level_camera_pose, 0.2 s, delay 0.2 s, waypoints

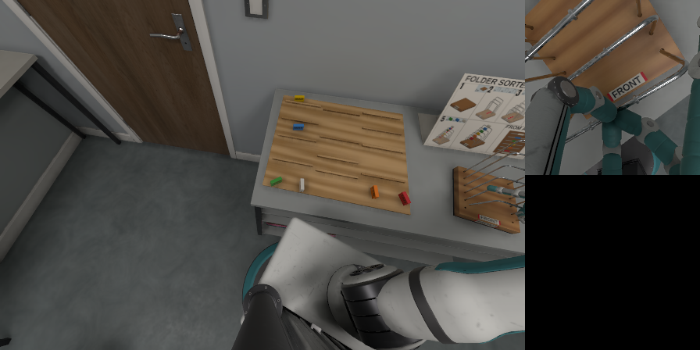R 788 625 181, 11 95 29, -34 31 -89, 2, tips 0 -8 133, 104 -33 137, 6 7 134, -6 7 134, -100 -32 140. Base. Camera 765, 0 90 43, 100 0 0
R697656295511595529466531411002t500500500i500500500m500500500r500500500l500500500 B500500500

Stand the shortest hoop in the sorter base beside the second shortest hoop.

R697658297511598519467522408000t500511491i497501502m492490490r508490491l498499499
